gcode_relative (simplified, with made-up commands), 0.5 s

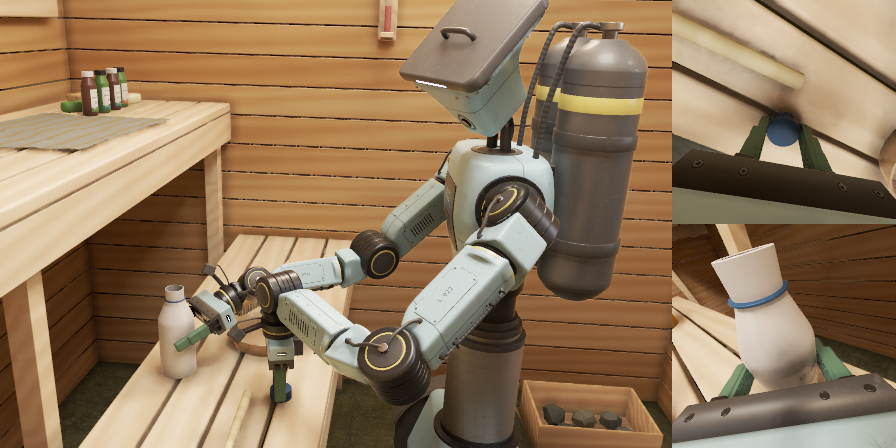R 665 111 83, 72 61 -34, 65 -76 -1, 72. L 435 183 21, 0 -1 -100, 20 -98 1, 41. Camera 296 1260 707, 3 -95 -30, -100 -4 3

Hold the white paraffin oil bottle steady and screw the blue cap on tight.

T1 G91 G1 X-10.8 Y-2.1 Z47.9 A-0.1 B0.3 C5.0 S67.8
T2 G91 G1 X2.6 Y-1.9 Z67.3 A-0.1 B-0.1 C12.0 S37.5
